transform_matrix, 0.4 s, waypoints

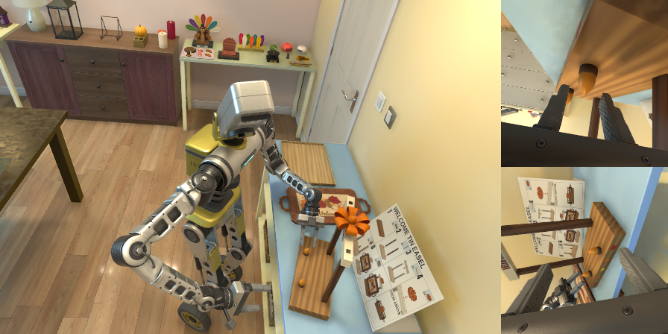R 361 -313 161, 69 63 -34, -11 -37 -92, 86. L 415 47 86, 30 -70 -64, 92 39 1, 40. Base. Camera 498 -866 1233, -30 69 -66, 88 47 10
right matrix: 0.712 -0.111 0.694 0.361 -0.677 -0.373 0.635 -0.313 0.189 -0.921 -0.341 0.161; gripper: 0.086
left matrix: -0.242 0.922 0.301 0.415 0.596 0.386 -0.704 0.047 -0.765 0.009 -0.643 0.086; gripper: 0.040
base: 0.000 0.000 0.000

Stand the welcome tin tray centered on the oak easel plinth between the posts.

right matrix: 0.806 -0.090 0.585 0.354 -0.508 -0.612 0.606 -0.305 0.304 -0.786 -0.539 0.164; gripper: 0.064
left matrix: -0.150 0.970 0.189 0.400 0.698 0.239 -0.675 0.052 -0.700 0.031 -0.714 0.104
